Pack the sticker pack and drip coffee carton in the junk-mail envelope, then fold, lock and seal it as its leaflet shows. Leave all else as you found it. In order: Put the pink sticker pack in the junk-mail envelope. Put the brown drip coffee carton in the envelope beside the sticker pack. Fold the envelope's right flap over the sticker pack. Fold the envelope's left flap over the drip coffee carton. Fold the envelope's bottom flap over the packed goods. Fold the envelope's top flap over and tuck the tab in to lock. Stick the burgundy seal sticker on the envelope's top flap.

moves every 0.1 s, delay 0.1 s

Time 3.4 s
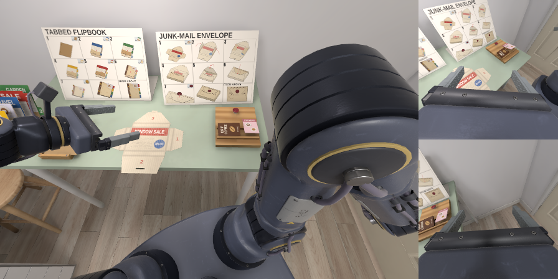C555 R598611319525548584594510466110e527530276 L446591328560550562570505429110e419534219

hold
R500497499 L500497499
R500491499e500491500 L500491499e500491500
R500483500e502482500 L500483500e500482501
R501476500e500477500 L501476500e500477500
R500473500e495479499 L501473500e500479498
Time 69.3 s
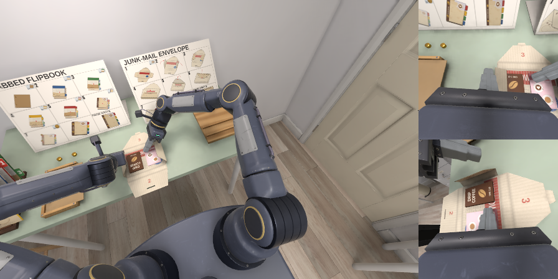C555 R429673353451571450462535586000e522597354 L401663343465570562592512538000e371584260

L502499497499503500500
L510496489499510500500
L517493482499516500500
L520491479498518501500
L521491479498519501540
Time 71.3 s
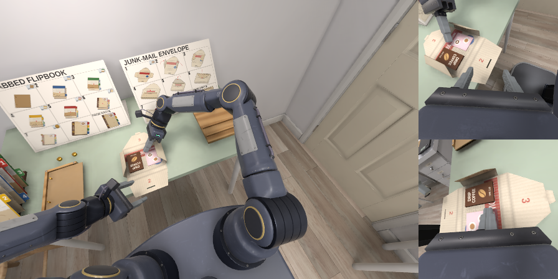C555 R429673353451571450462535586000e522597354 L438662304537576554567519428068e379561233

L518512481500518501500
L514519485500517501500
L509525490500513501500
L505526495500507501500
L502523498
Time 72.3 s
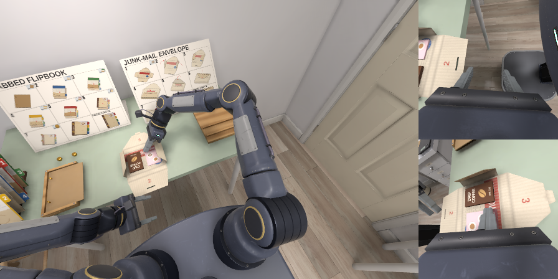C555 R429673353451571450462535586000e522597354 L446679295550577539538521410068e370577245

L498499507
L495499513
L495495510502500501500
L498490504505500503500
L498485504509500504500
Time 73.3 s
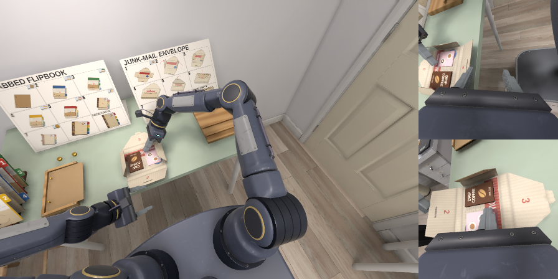C555 R429673354451571450462534586000e522597354 L443668303544572553535541416068e371573236

L488480528
L488484529502499500500
L487490531
L487496530
L488502529500500500500
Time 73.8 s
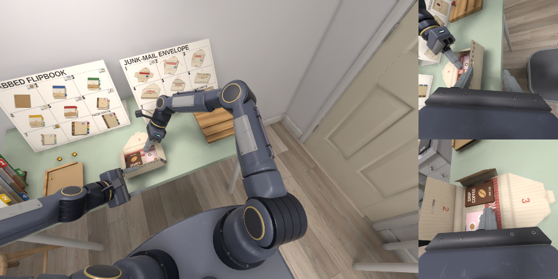C555 R429673353451571450462534586000e522597354 L437659316542570558535547419068e377564239

L489507526
L492512521502500501500
L494515515503500502500
L497515509503500502500
L499514504500500500500
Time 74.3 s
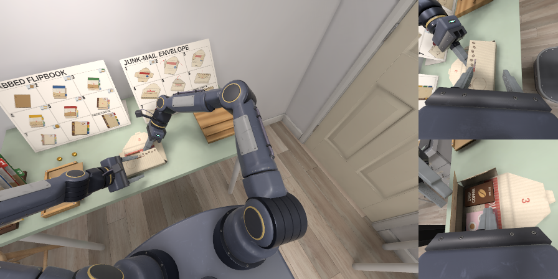C555 R429673353451571450462534586000e522597354 L431663331542569559534548419068e375569248

L500512503493500497500
L499509504486500495500
L499505505484500493500
L498503504485499494500
L498501502490500497500
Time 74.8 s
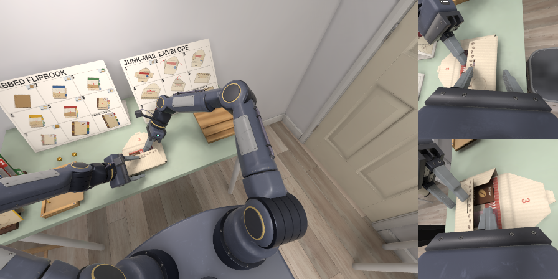C555 R429673353451571450462534586000e522597354 L430669333547574548537534413068e380566259

L500500500496500499500
hold
L501500499500500500468
hold
hold
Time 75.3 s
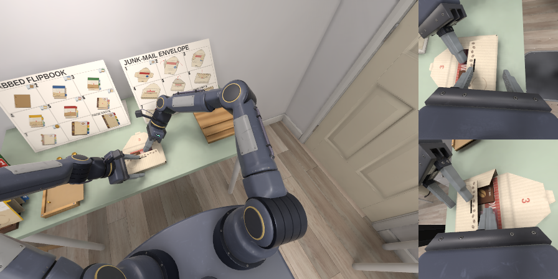C555 R429673353451571450462534586000e522597354 L430670334549576542538524411068e385563263

L500500499
hold
hold
L501500500
L504500502496500499500
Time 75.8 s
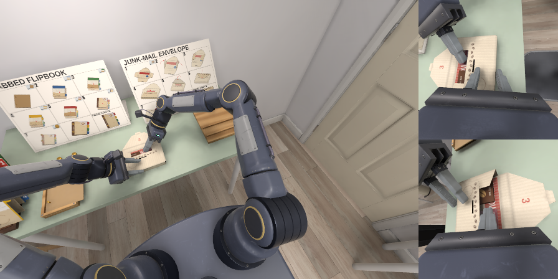C555 R429673353451571450462534586000e522597354 L430670334549576542538524411036e385563263

L507500503493500497500
L507499503495500498500
L503499501498500499500
hold
hold
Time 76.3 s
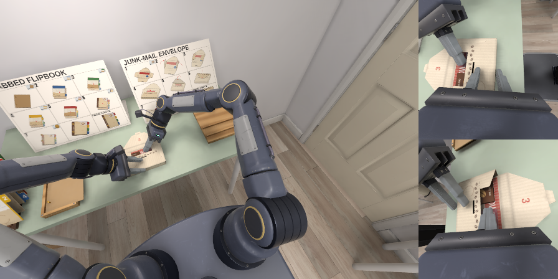C555 R429673353451571450462534586000e522597354 L432670335551578536538517409036e388562267

hold
hold
L501500500
hold
L501500500
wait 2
R500494500504500500500 L501500500
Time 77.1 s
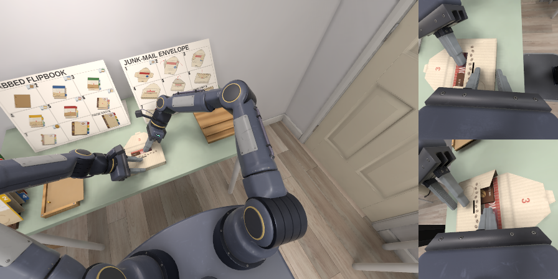C555 R429673353451571450462534586000e522597354 L432670335552578536538517409036e388562267

R498485504508500501500
R492481512513500502500
R487487520516500503500
R484493526517500504500
R484497527517500504500
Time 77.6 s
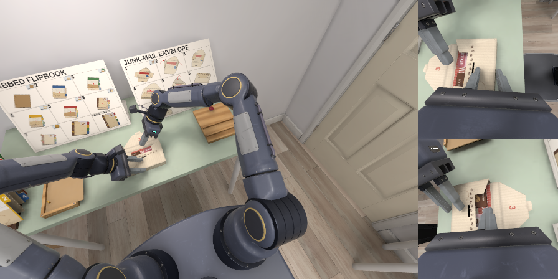C555 R425667360449578465461515591000e521589351 L432670335552578536538517409036e388562267

R483499528518500504500
R483499528518501504500e488500497
R484500527517501503500e489502497
R484500527516501503500
R483503527511501503500
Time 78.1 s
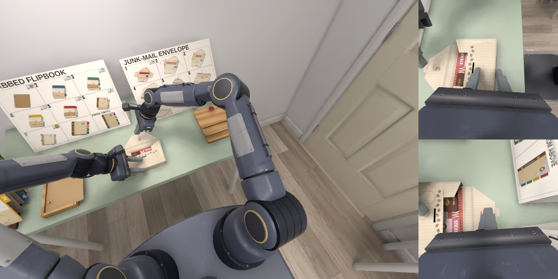C555 R416667375444582491461483591000e515588349 L432670335552578536538517409036e388562267

R485508526505501501500
R490514519502500500500
R495517509
R499514503
R500508501
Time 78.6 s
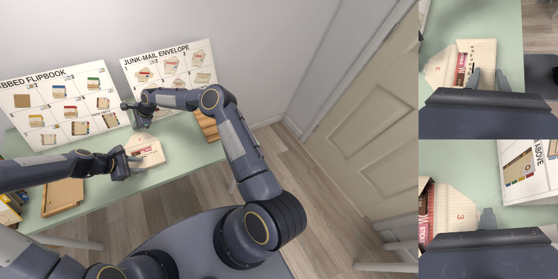C555 R410673385442582497462476589000e507597349 L432670335552578536538517409036e388562267

R501503500
hold
hold
R503501496495501498500
R505502493490501496500
R505502491490501496500
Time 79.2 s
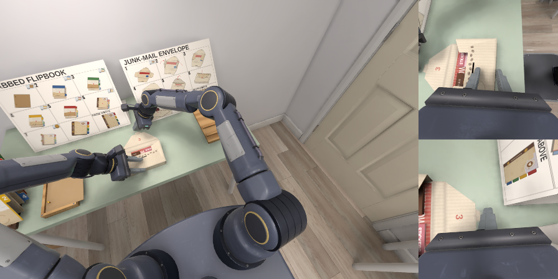C555 R410675385443582496462479590000e507598349 L432670335552578536538517409036e388562267

R504501490493500497500
R503501492
R502500495
R501499496
R501498496
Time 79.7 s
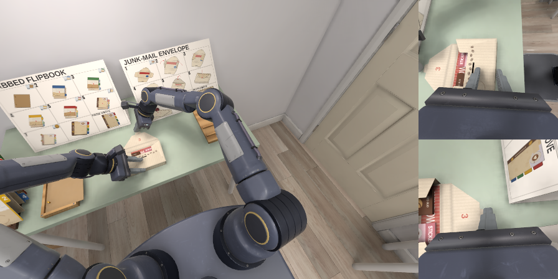C555 R412675383446583488463489592000e505600349 L432670335552578536538517409036e388562267

R501496496
R502495495
R502496494
R502498493
R502499492
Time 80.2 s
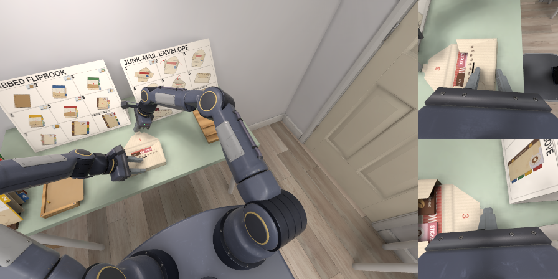C555 R412673382446583488463489592000e506598349 L432670334552578536538517409036e388562267

R503501491
R503503491
R503505491
R502502495
R502501495
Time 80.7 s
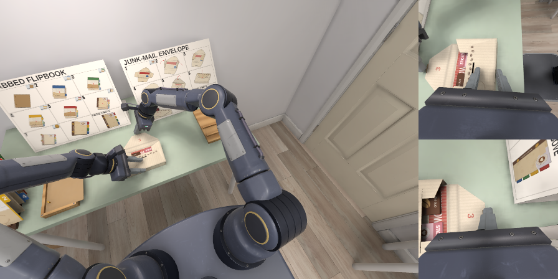C555 R413674379446583488462489592000e508596349 L432670335552578536538517409036e388562267

R502500496
hold
R500494502
R498489507
R495491514502500501500
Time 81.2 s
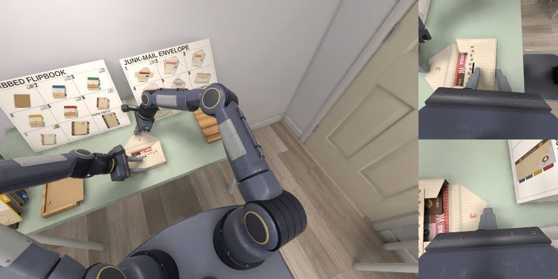C555 R413674378446583487462490592000e508596349 L432670335552578536538517409036e388562267

R493498517503500501500
R495500512503500501500
hold
hold
hold
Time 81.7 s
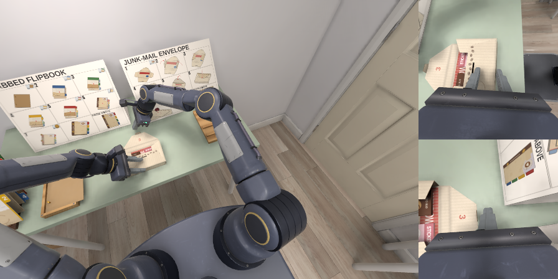C555 R411672384445583490462486592000e505599348 L432670335552578536538517409036e388562267

hold
hold
hold
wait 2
R504503495498500499500
R506507490497501499500
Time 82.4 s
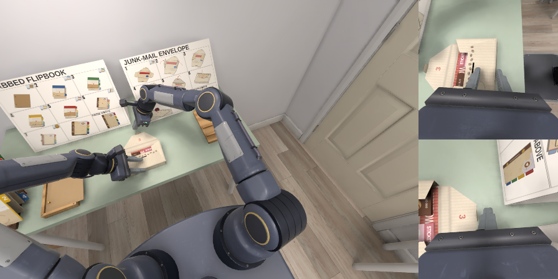C555 R411672384445583490462486592000e505598348 L432670335552578536538517409036e388562267

R505508491498501499500
R503505493
R503502492e504502503
R504500491e508500503
Re503501502
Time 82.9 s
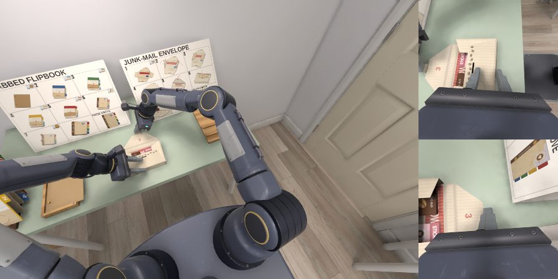C555 R413675380446584489463489592000e507598349 L432670335552578536538517409036e388562267

R501499496
R501497497
R501495497
R501491496
R501488496
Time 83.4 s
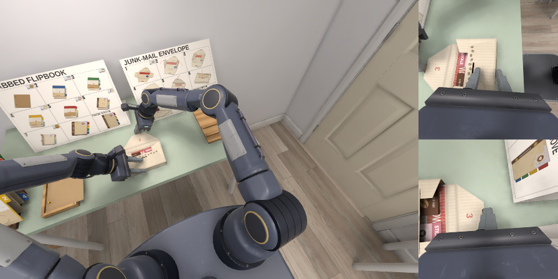C555 R413674380446584489463489592000e508597349 L432670334552578536538517409036e388562267

R502486494
R502485493
R503487493
R503489492
R503490492
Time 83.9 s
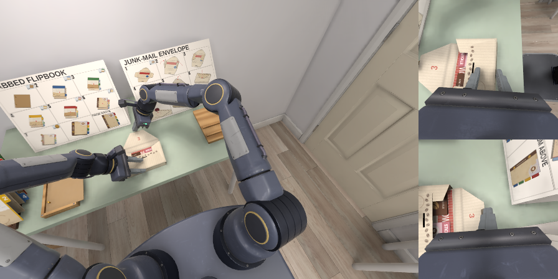C555 R414667378446584489463489592000e510592349 L432670334552578536538517409036e388562267

R502492493
R497504505
R492515517
R494513516
hold
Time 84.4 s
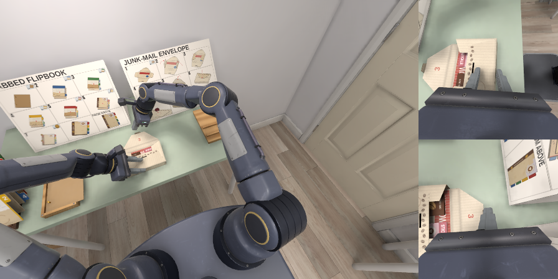C555 R412669381447584488463490592000e508594349 L432670335552578536538517409036e388562267

R501499500500500501500
hold
hold
hold
R501509499
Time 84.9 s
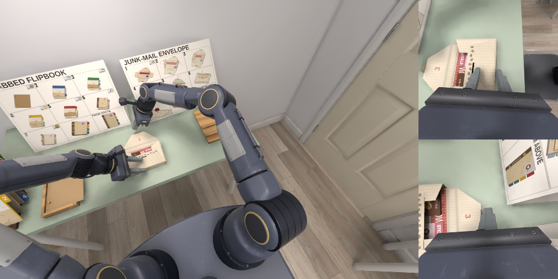C555 R412669382446583488463490592000e507596349 L432670335552578536538517409036e388562267

R502518498
R503515495
R504505492
R503496493
R503493495499500499500
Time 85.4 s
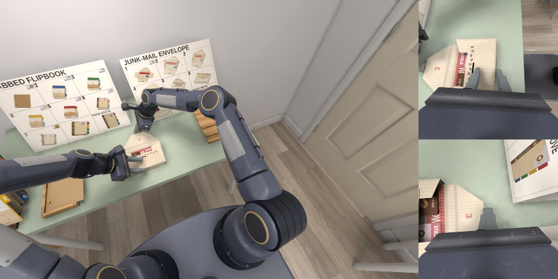C555 R413674380446583488463489592000e507598349 L432670335552578536538517409036e388562267

R502490495494500497500
R502487494489500496500
R503482491485500494500
R504479488483499493500
R505479485482499493500
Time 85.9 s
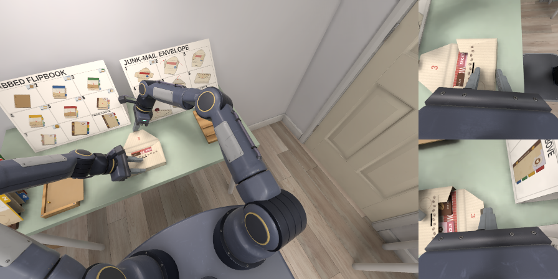C555 R414669378451584477463504593000e504598348 L432670334552578536538517409036e388562267

R506481483483500494500
R507482482486500495500
R508485483490500496540
R506491489495500498540
R503497496498500499540
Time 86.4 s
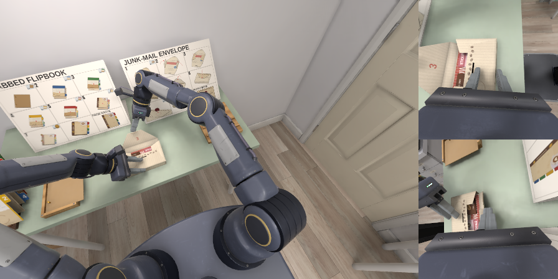C555 R417659370460579454465534587000e499601346 L432670335552578536538517409036e388562267

R501499499500500500540
R501499499500500500540
R502499499500500500529
R501500499
hold
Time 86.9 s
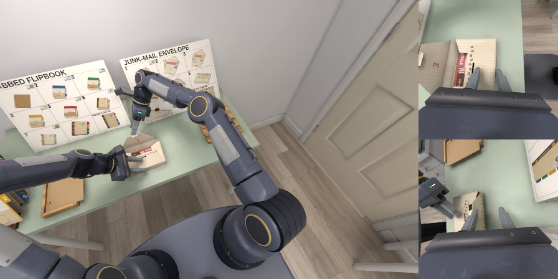C555 R417658369461579453465534587048e499601346 L432670335552578536538517409036e388562267

R502500496
R507500483496500499500
R513502470493500498500
R514507469491500497500
R511514477490500496500
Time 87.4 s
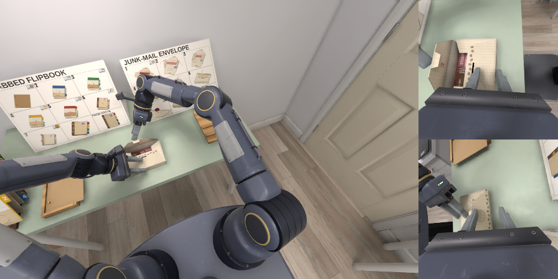C555 R420659361462576448466541585048e504597348 L432670335552578536538517409036e388562267

R507517484492500497500e501516504
R504516490e501513504
R503513493502500500500
R502509495506500502500
R503505495509500503500
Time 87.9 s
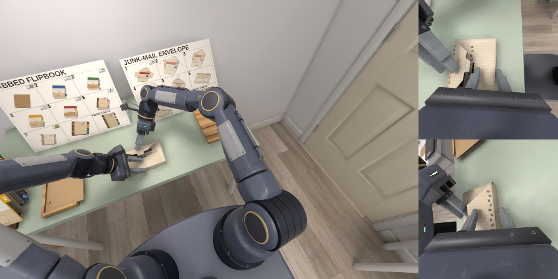C555 R422667355465573442468548581048e507600349 L432670335552578536538517409036e388562267

R503502494509500504500
R503500496506500503500
hold
hold
hold
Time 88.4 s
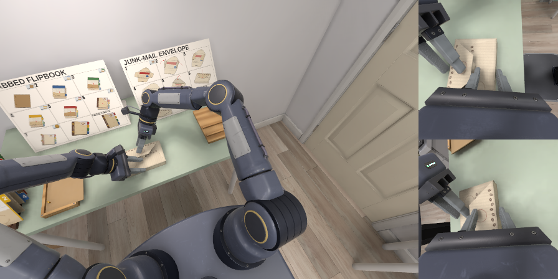C555 R423668353461578451466537586048e512594350 L432670335552578536538517409036e388562267

L502500497501500501500
L503500495502500501500
L503499493503500501500
L503499493504500502500
R500499499501500500500 L503498495507500503500
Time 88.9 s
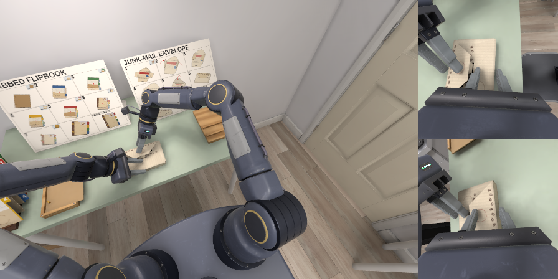C555 R423668353461578451466537586048e512594350 L433670333550577539538521410036e387562265

R500500499502500501500 L502498498509500504500
R500500499503500501500 L501499499510500504500
R501500499503500501500 L501499500510500504500
R501500499503500501500 L500498501506500503500
R501500499503500501500 L499499503502500501500
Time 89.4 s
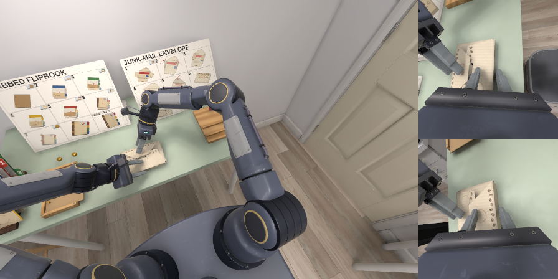C555 R423669353460579454465533588048e513592350 L433669332545573551536538415036e380567258

R501501499504500502500 L499500504499500499500
R501501499504500502500 L499500504497500498500
R502500499504500502500 L499499504496500498500
R502500498504499501500 L499500503496500499500
R501500498 L499499502
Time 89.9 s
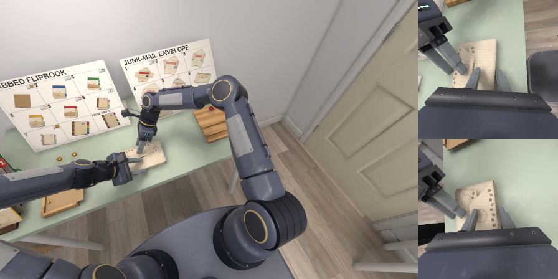C555 R423669353457581459464526590048e515590350 L432669334547574548537533413036e381566260

L500499501499500500500
hold
hold
hold
hold
R501500499503500502500 L501500499498500499500
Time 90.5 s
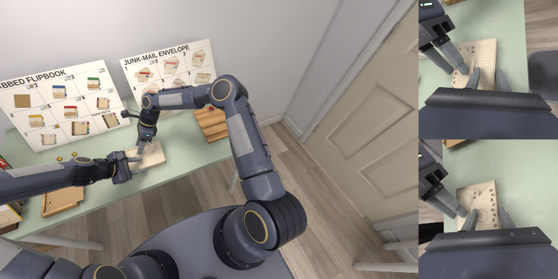C555 R423669353458581460464525590048e515589350 L432669335547575547537532413036e383565262

R501501498506500503500 L501500499495500498500
R502501499507501503500 L501500498494499498500
R501501499507500503500 L501500498496499498500
R501501499507500503500 L501499499498500499500
R501501499506500502500
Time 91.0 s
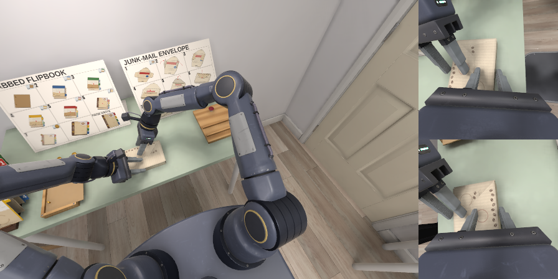C555 R423669353454583469463514592048e517586349 L432669335549576542538524411036e386563264

R501501499504500501500
L501500499
hold
hold
hold
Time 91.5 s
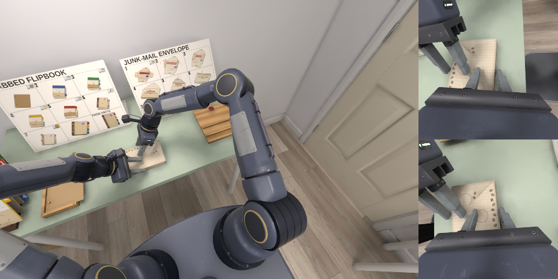C555 R423670353452583473463509592048e518583349 L432669335549577541538524411036e386563265

R500497501494500498500
R500491503489500495497
R502479504492500496500e499504501
R507470504497501499500
R522473513500507503500
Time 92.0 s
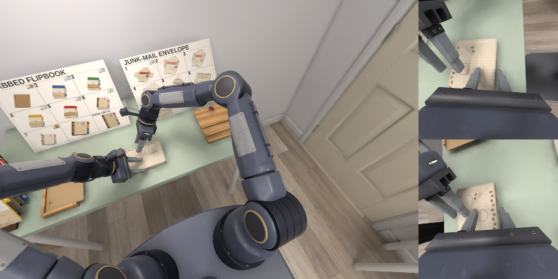C555 R424664354456582464464521591048e517586349 L432670335549577541538524411036e386563265

R535481521501514506500
R544490527501518506500
R545494528501518506500
R546496529502518506500e551492495
R545496529503518506500
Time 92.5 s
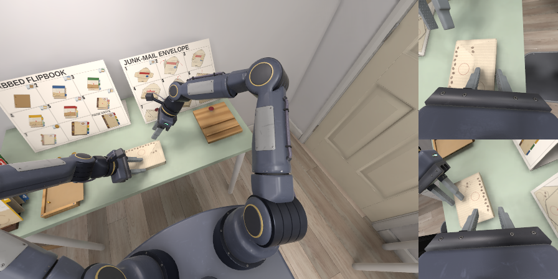C555 R441657365442578477485517597045e538576348 L432669335549576541538524411036e386563265

R545497528503518506500
R546497528504518506500
R546497528504518506500
R546496528504518505500
R546496528505518505500
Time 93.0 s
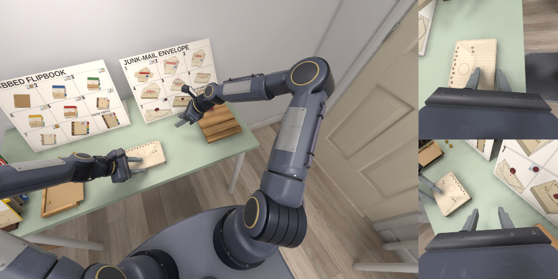C555 R468655383430571507521510597045e562572342 L432669335549577541538524411036e386563265

R546497528505518505500e534504486
R547497529505518504500e533506486
R546497529506518504500
R546497528506518503500
R545497527506518503500
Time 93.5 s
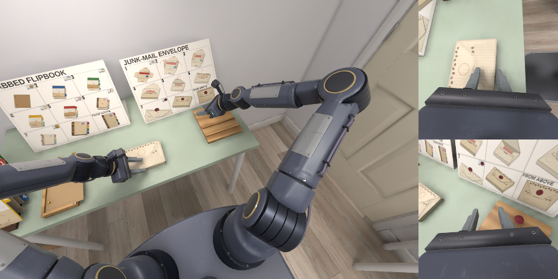C555 R493654398432563537551504586045e580573334 L432669335549577541538524411036e386563265

R540496524506516503500
R532497519505512502500
R518498511503507501500
R506499503
hold
